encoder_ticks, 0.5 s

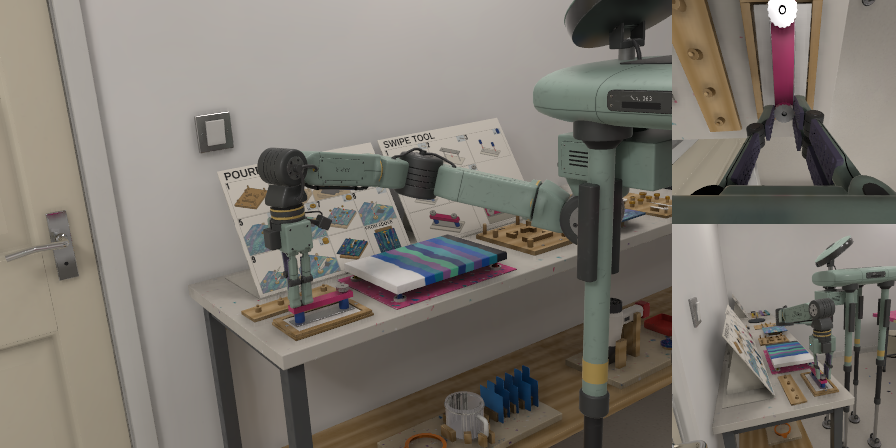R joints -31 102 -80 72 -81 103 -163, 454 555 70, 0 0 -100, -100 4 0, 23. Torso joints 580. Base. Camera -660 1100 539, 83 -48 -26, -52 -85 -9
1700,3210,1136,2870,1125,3219,193,23,580,0,0,2048

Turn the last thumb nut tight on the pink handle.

1704,3233,1105,2870,1155,3196,851,20,580,0,0,2048
